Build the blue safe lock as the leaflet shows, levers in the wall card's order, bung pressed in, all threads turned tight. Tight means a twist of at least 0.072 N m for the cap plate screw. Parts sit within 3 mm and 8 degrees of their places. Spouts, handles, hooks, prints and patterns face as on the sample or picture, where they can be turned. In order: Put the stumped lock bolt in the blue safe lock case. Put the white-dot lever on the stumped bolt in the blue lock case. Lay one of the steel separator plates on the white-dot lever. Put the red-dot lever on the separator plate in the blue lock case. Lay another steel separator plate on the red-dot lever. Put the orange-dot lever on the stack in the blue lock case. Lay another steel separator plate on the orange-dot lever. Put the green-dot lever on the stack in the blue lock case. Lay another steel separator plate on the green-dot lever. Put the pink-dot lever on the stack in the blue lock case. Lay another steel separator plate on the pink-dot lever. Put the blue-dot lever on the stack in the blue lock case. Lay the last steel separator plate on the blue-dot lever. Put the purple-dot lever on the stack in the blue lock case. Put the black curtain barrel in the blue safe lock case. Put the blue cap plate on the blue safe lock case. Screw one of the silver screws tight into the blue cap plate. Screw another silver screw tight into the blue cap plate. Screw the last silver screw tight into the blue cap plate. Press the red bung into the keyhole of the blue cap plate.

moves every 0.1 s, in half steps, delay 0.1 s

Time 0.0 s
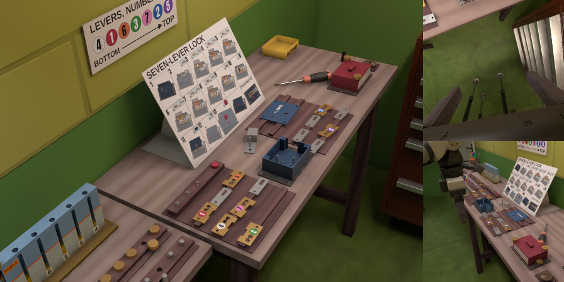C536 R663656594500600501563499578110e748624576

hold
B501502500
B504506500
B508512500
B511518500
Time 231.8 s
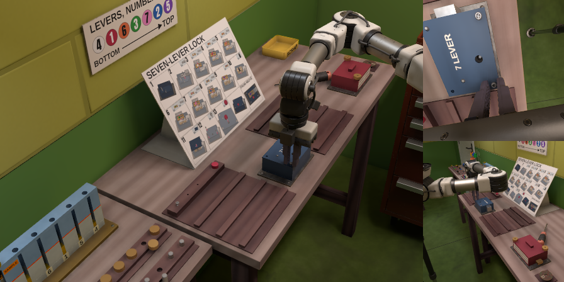C536 R543712508500600500594500467013e591654585

R500500500500382500500e498514501
R500500500500380500500
R500502500500380500500
R500502500498382501500
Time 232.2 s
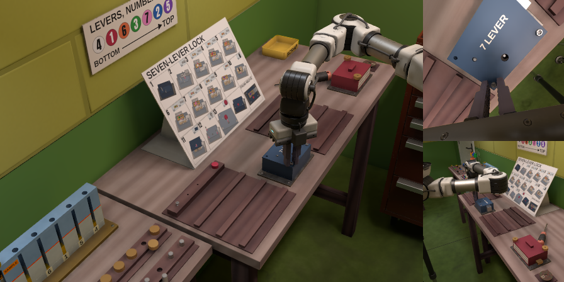C536 R543712508500600500591500541013e590656585

R500500500498382501500
R500500500500382500500e498508501
R500500500500380500500
R500500500500382500500
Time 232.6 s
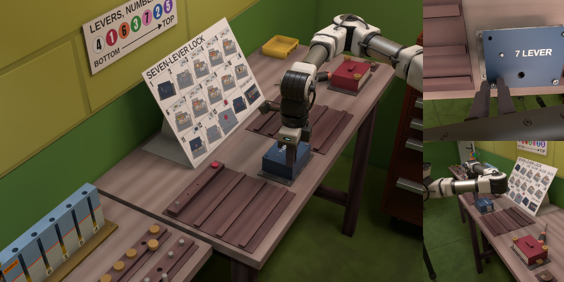C536 R543712507500600500529500596013e591657585

R500498500498412501500
R502500499500456500500
hold
hold
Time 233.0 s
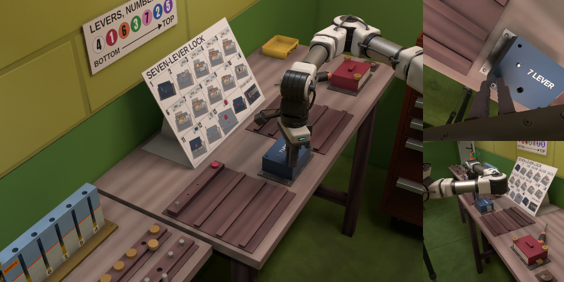C536 R543712507500600500478500598013e590657585

R500500500500502500487
hold
hold
hold
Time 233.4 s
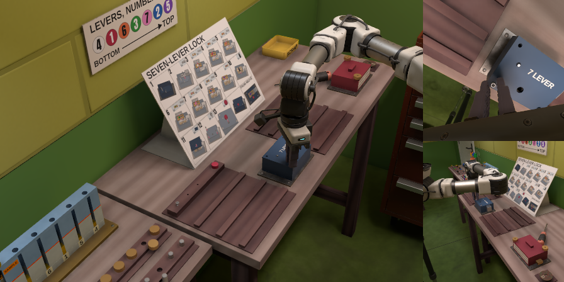C536 R543712507500600500479500598013e590657585

hold
hold
hold
R500500500500530500500
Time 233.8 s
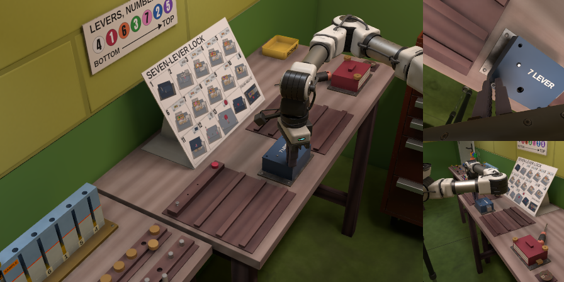C536 R543712507500600500479500598007e590657585

R500500500500576500500
R500500500500606500500e500500500
R500500500500616500500
R500500500500618500500
